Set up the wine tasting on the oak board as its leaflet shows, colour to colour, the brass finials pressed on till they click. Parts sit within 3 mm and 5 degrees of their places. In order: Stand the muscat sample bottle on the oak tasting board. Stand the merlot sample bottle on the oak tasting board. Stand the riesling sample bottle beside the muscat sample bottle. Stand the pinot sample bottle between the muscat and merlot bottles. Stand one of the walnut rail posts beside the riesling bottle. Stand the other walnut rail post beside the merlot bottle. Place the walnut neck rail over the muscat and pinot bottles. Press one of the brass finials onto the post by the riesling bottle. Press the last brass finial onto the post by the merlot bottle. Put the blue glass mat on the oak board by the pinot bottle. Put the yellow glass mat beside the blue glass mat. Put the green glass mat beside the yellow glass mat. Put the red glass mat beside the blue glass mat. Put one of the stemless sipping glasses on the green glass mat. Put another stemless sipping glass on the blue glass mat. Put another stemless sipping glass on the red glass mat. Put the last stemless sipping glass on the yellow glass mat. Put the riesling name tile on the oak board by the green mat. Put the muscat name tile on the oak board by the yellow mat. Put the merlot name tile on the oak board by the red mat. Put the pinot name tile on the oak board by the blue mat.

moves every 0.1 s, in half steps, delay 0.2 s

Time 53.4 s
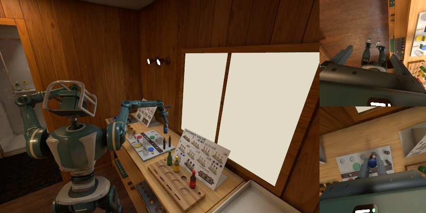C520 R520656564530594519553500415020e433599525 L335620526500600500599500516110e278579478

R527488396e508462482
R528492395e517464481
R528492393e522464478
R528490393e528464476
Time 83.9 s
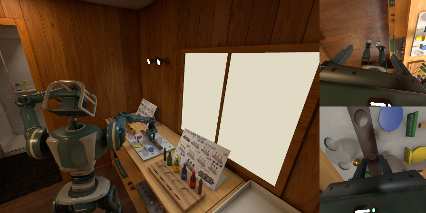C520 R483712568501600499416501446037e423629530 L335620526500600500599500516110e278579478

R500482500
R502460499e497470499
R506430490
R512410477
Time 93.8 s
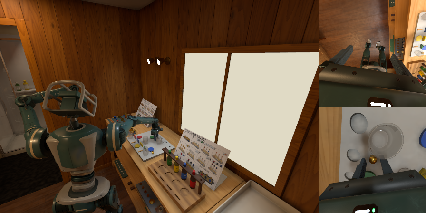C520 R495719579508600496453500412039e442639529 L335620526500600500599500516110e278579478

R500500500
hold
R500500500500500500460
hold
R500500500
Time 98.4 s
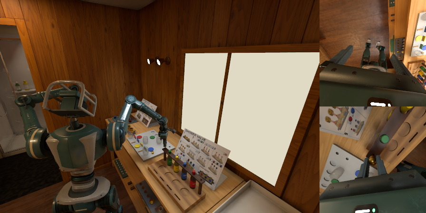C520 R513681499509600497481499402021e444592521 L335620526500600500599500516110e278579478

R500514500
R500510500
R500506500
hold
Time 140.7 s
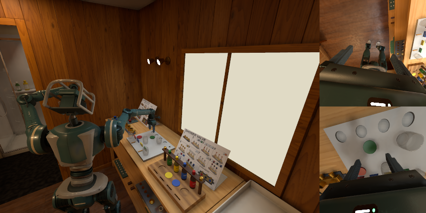C520 R482699594501600499553499415072e432628540 L329620536500600500599500515110e272579488

R501500502
R501500502500502500500
hold
R502500499500500500500
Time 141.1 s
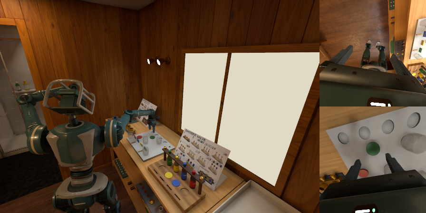C520 R482700596501600500553499415072e433629540 L329620535500600500599500515110e272579488

hold
R500502500
R502512499
R506526499
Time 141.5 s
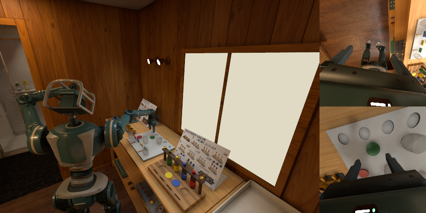C520 R482700595501600500553499415072e433629540 L329620535500600500599500515110e272579488

R506546499e514524497
R502562499e516530496
R500568500
R500562500
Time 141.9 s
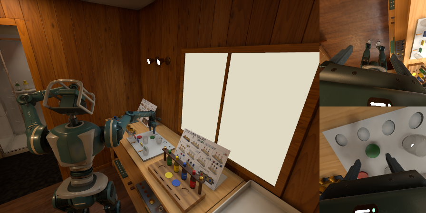C520 R483707595501600500553499415072e436634539 L329620535500600500599500515110e272579488

R500546500
R500528500
R500514500
hold
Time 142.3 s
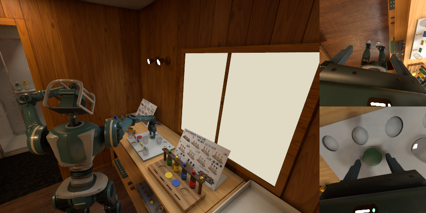C520 R483719595501600500553499415072e440641538 L329620536500600500599500515110e272579488

hold
hold
R500498500500500500460
R500500500500500500460
R500500500500500500460
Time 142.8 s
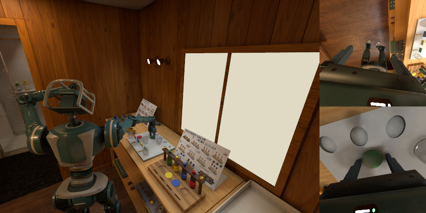C520 R483720595501600500553499415072e440642538 L329620536500600500599500515110e272579488

R500500500500500500460
R500500500500500500490
R500500500500500500490
R500490500500500500490
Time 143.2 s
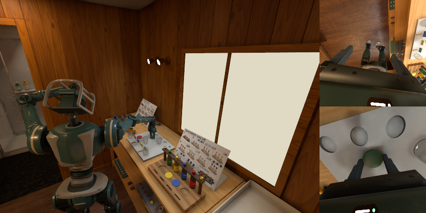C520 R483720595501600500553499415056e440642538 L329620536500600500599500515110e272579488

R500474500
R498462501
R498458501
R500468500
hold
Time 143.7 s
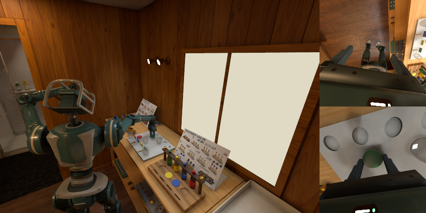C520 R483714595501600500553499415056e437637539 L329620536500600500599500515110e272579488

hold
hold
hold
hold
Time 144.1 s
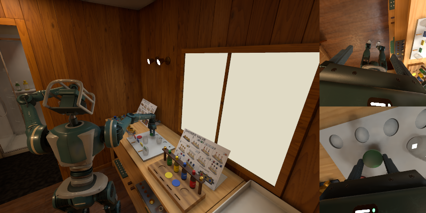C520 R483711595501600500553499415056e437636539 L329620536500600500599500515110e272579488

R502482499
R501462497
R499434487e471446505
R501418470e458432503
R501426444e447430500
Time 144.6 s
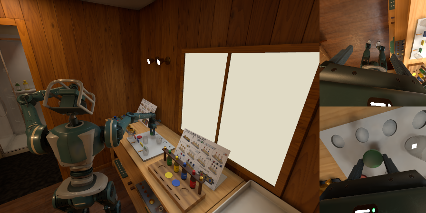C520 R483706595501600500553499415056e433630540 L329620536500600500599500515110e272579488

R503446418
R504472404500498500500
R504490397
R503500395e465466490
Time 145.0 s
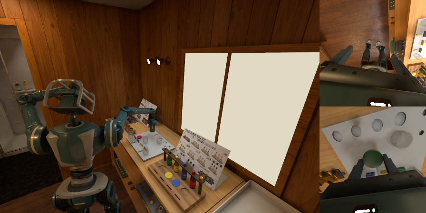C520 R483692581501600501553500415056e421617539 L329620535500600500599500515110e272579488

R503500395
R504502392
R507502393497498499500
R511502396e502478495
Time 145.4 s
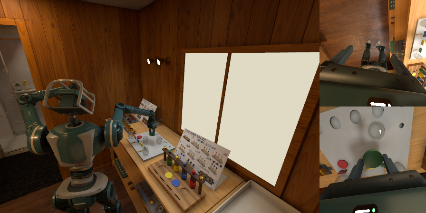C520 R484691558501600501553500415056e415610537 L329620535500600500599500515110e272579488

R513504396e516478496
R518506396e527482499
R521508397
R526508399498498501500
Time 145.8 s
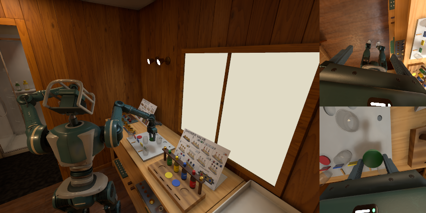C520 R486692535501600500554499416056e417606536 L329620535500600500599500515110e272579488

R531510400
R535512403
R537512402
R540512402e588500490
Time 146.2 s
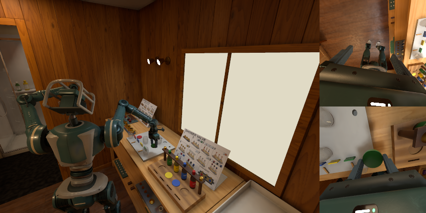C520 R491694513500600499555499416056e430605536 L329620536500600500599500515110e272579488

R542514403e598504482
R542518406500498500500e597516481
R542526410e595528477
R535546423e593532469
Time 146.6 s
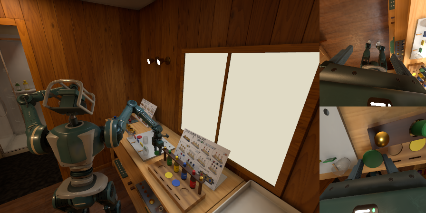C520 R499697491499600499555499417056e450607533 L329620535501600500599499515110e272579488

R527562437e581536469
R516556463
R507542487
R500522500
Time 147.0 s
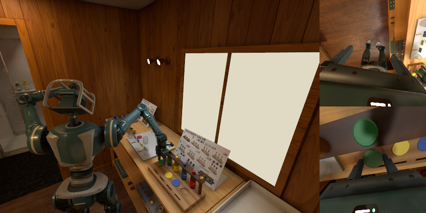C520 R506708476499600499556500417056e467614527 L329620535500600500599500515110e272579488

hold
hold
R498506501
R495514503499500498500
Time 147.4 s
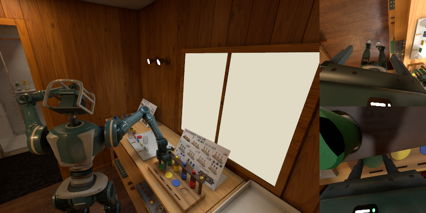C520 R506712475500600499556499417056e468616527 L329620536500600500599500515110e272579488

R497516502
R498514501
R500512500
R500510500
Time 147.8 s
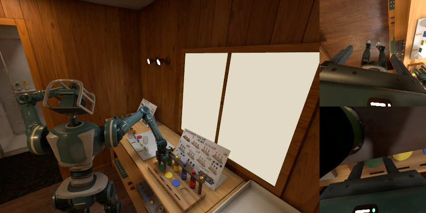C520 R506714475500600498556498417056e469617527 L329620536500600500599500515110e272579488

R500506500
hold
hold
hold
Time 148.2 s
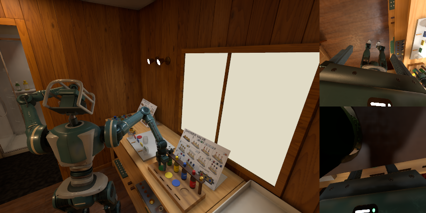C520 R506716475500600499556499417056e469617526 L329620535500600500599500515110e272579488

R500502500500500500516
hold
hold
hold
R500494500
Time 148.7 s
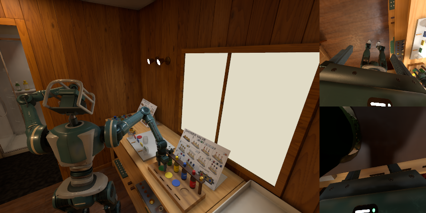C520 R506716475500600499556499417072e469617526 L329620535500600500599500515110e272579488

R500476500
R497448506
R490422519
R479420541
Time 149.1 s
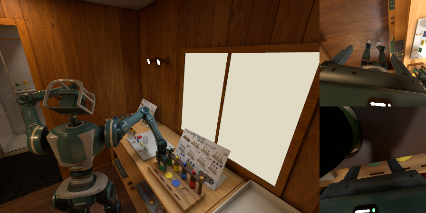C520 R506712475500600499556499417072e467615528 L329620536500600500599500515110e272579488

R465438565
R457462583
R453482592500502500500
R451496596
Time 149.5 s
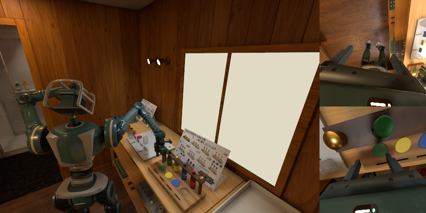C520 R500697486501600499556499417072e448607534 L329620535500600500599500515110e272579488

R451500596
R451500596
R451500596501500502500
R451500596e430496493
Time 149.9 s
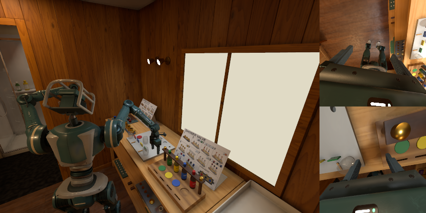C520 R490696507501600499555498416072e427605537 L329620536500600500599500515110e272579488

R452500595
R452500595500502500500
R450500594
R452500595
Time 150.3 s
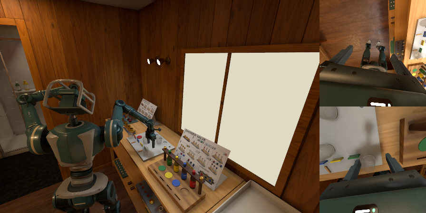C520 R480696529501600499555499416072e411606535 L329620535500600500599500515110e272579488

R452500595e463508491
R452500595
R452498595503502501500
R452500595
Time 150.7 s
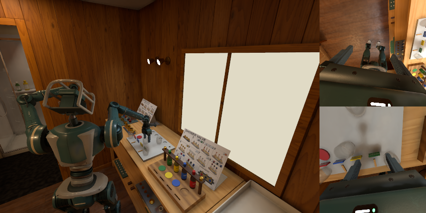C520 R470696550501600499554498416072e402609533 L329620536500600500599500515110e272579488

R452500595
R451500593e497518504
R452500595e506520506
R452502595500502500500e515526510
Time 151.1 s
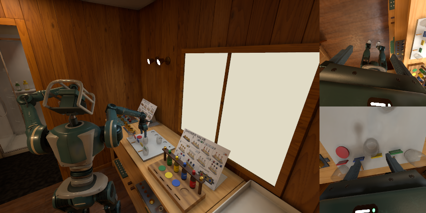C520 R459696571501600499553499415072e399614533 L329620535500600500599500515110e272579488

R453506592e523528512
R462512576
R477520549
R487518526
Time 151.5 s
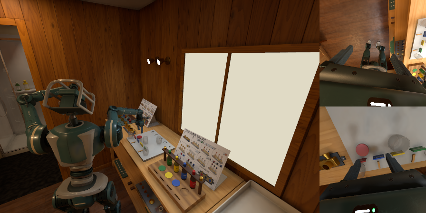C520 R449697591501600499553499415072e404620536 L329620536500600500599500515110e272579488

hold
hold
hold
R501500502
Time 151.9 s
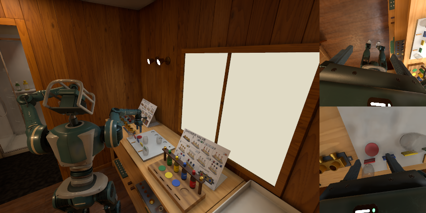C520 R447700596501600500553499415072e405623537 L329620536500600500599500515110e272579488

hold
hold
R499512503
R498526505
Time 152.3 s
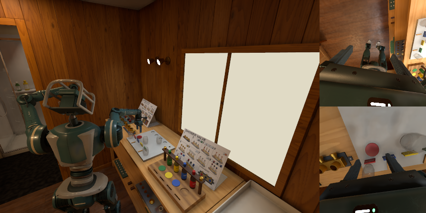C520 R447700596501600500553499415072e405623537 L329620536500600500599500515110e272579488

R500548504
R501562502
R500568500
R498562501
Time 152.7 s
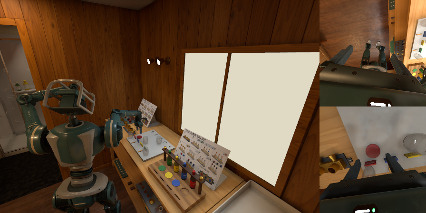C520 R447708597501600500553499415072e408629537 L329620535500600500599500515110e272579488

R500548500
R500530500e510514501
R500514500
hold
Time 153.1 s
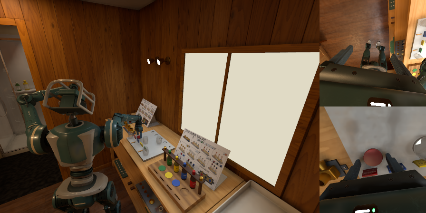C520 R447720597501600500553499415072e410636538 L329620536500600500599500515110e272579488

hold
R500498500500502500460
R498498501500502500460
R498500501500500500460
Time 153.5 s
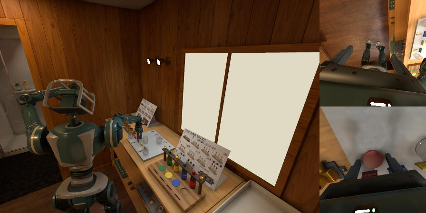C520 R447720597501600500552499415070e410636538 L329620536500600500599500515110e272579488

R500500500500500500460
R500500500500500500490
R500500500500500500490
R500498500500500500490
R500484500
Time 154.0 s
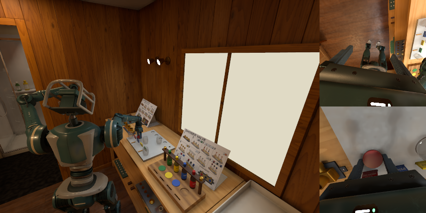C520 R447720597501600500552499415056e410636538 L329620536500600500599500515110e272579488

R500468500
R500460500
R500460500
R502476499
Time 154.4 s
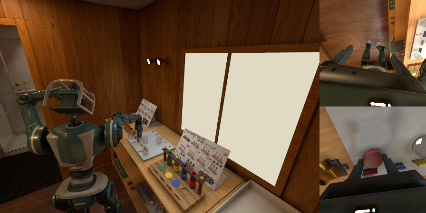C520 R447715597501600500552499415056e409632538 L329620535500600500599500515110e272579488

hold
R500500500
hold
R500496500
R500480500
